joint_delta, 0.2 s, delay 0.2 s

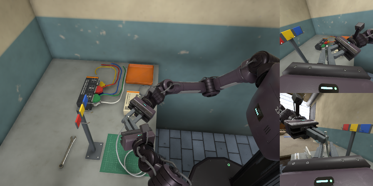R joints 27 21 -19 93 -34 6 -157, 649 -16 254, 59 79 14, 76 -61 22, 22. L joints 54 29 -33 86 -55 3 40, 644 -2 277, 40 -88 -26, -91 -34 -24, 7. Torso joints 716. Camera 597 432 933, 0 -67 -75, -100 -1 0

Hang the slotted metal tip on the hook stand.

R500500500500500500500478 L500500500500500500500493
